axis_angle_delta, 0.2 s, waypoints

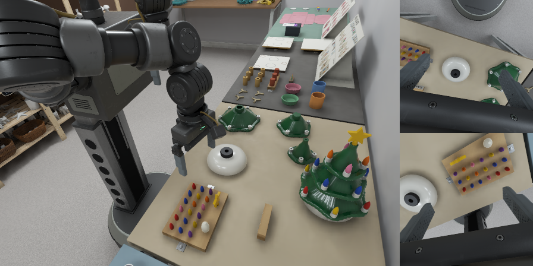R 488 -263 1035, 0 0 -100, -32 -95 0, 110. L 314 -52 1161, 0 0 -100, 0 100 0, 110. Base. Camera 668 -648 1460, -31 71 -63, 94 34 -8

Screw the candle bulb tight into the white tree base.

right position: -0.1 0.0 0.1; rotation: 0.23 -0.96 0.17 0.1
left position: -0.1 0.0 0.0; rotation: 0.16 -0.98 0.08 0.1
base: 2.9 -0.1 -5.7
